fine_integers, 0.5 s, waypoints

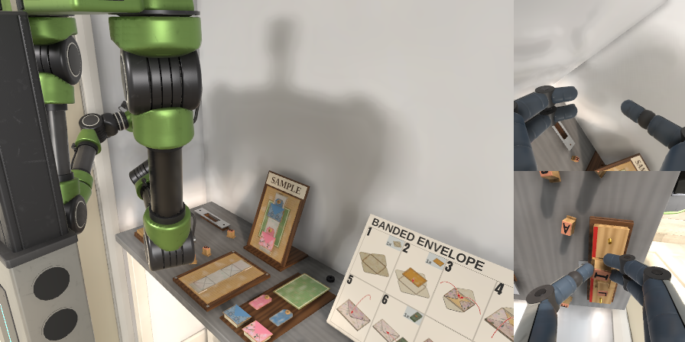R 352 192 87, 5 15 -99, -100 -5 -6, 14, tips 0 -16 145, 12 13 145, -12 18 147. L 473 364 378, 93 11 -35, 34 -63 70, 48, tips 0 33 129, 12 -32 131, -12 -32 131. Base. Camera -319 -789 727, 70 62 -36, 66 -75 0
35164,19163,8689,-21795,20568,906,1430,0,-1556,14523,1151,1345,14544,-1152,1823,14667,47346,36429,37753,20319,10637,14829,4757,0,3276,12937,1151,-3191,13058,-1151,-3191,13057,0,0,0

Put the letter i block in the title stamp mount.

35237,26155,5477,-23947,19063,1447,21,0,-1258,14450,1151,1322,14538,-1151,1358,14543,47350,36459,37742,20313,10624,14825,4783,0,3238,12913,1152,-3134,13026,-1151,-3134,13025,8,6,1
